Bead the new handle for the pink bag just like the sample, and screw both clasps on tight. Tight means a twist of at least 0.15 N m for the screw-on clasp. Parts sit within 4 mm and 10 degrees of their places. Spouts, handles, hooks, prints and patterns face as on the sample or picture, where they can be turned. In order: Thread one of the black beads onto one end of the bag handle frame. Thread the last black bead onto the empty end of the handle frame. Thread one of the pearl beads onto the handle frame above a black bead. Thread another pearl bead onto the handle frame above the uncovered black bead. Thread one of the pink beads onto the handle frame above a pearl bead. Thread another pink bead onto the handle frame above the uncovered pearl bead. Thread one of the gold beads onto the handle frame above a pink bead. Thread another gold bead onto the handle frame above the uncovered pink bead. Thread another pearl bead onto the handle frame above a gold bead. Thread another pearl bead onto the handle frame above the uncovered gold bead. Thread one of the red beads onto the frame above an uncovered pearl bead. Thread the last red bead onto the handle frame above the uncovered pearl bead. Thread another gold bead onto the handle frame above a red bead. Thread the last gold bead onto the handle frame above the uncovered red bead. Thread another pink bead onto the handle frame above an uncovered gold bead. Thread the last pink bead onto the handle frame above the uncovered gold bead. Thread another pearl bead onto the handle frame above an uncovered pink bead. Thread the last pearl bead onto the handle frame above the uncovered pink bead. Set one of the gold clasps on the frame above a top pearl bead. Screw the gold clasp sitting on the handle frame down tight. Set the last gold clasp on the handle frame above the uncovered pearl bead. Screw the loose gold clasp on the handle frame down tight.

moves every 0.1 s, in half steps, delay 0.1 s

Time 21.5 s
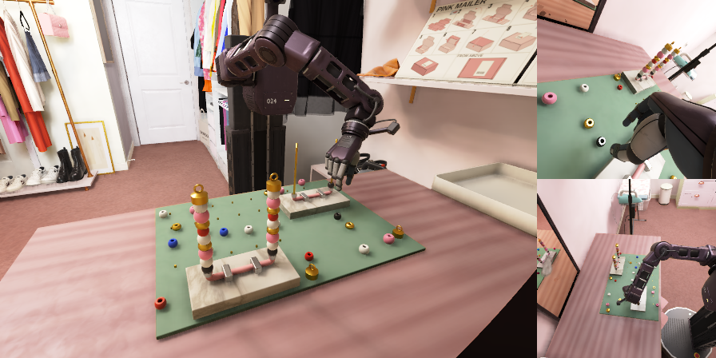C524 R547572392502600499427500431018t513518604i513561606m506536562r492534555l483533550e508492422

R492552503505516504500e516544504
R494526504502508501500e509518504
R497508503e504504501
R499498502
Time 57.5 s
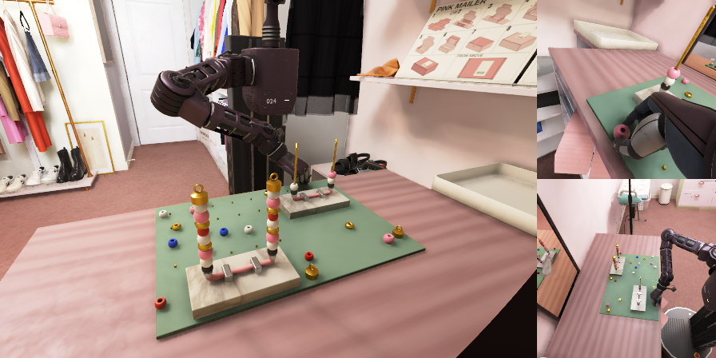C524 R528586439526591534580499441008t512525604i513555605m506536557r492534552l483533547e442516415

R514442471499502502500e506436491
R519430452501506503500m500500498r500500498l500500498
R522422440500508500500
R520414437500514500500m500501498r500501498l500501498
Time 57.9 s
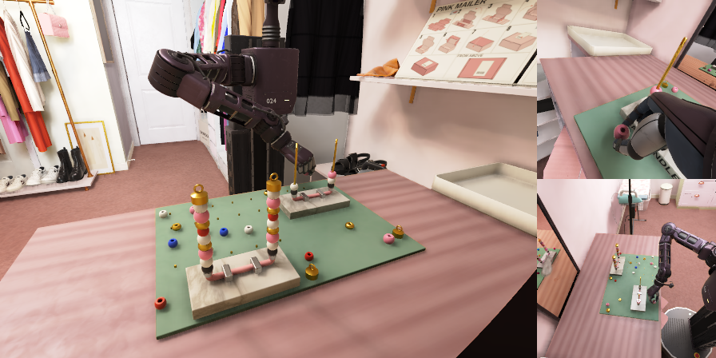C524 R531573431526591533578500438008t512525604i513555605m506536555r492533550l482533545e444502414

R513408445500520500500
R501404453500526500500e482434519
R491400458500530500500
R476406456500534500500t502510498r500501499l500501499e456456530
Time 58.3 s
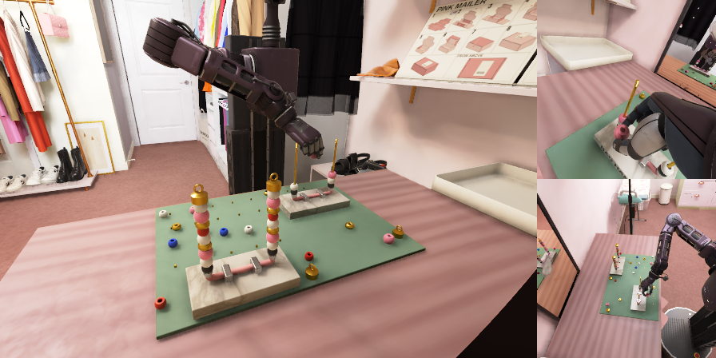C524 R532554420531591528567500426009t512526604i513555605m506537553r492534548l482534543e441488417

R461416450500536500500e444472534
R452436442499534502500e440488532
R448456436499530502500
R454480443500524500500e453516522
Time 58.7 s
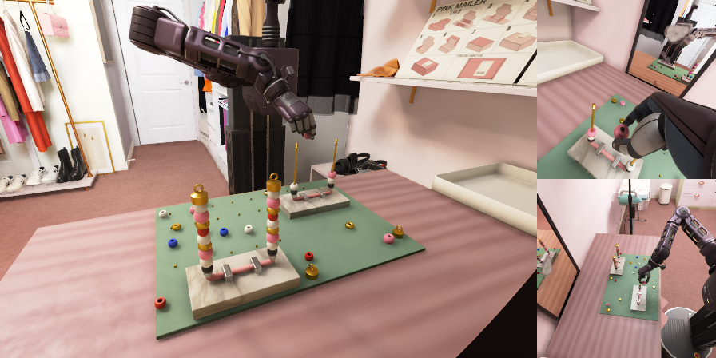C524 R523540408537591520548500412009t513526605i513555605m506537553r492535547l482535543e430484423

R465496458498516499500e466524515
R477504476497510501500e480520507
R491504490499504502500
hold
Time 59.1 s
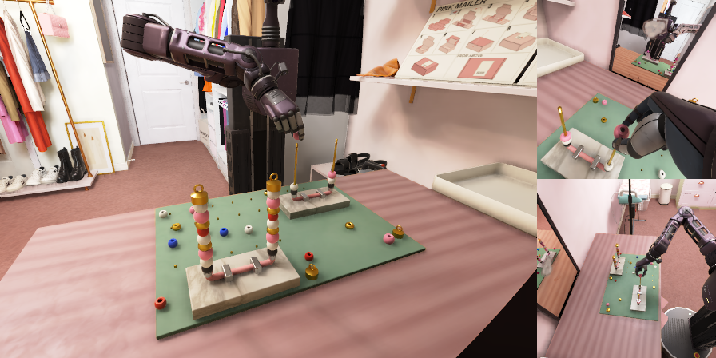C524 R518540402538591517541500409009t513526605i513555605m506537553r492535547l482535542e425487425

hold
hold
R502506505
R501516509
R502526507
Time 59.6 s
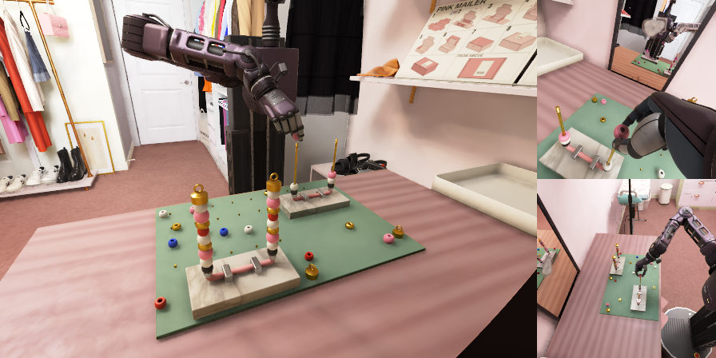C524 R518540402538591517541500409009t513526605i513555605m506537553r492535547l482535542e425488425

R500536504
R501558503
R501580503
R501594503e515550484
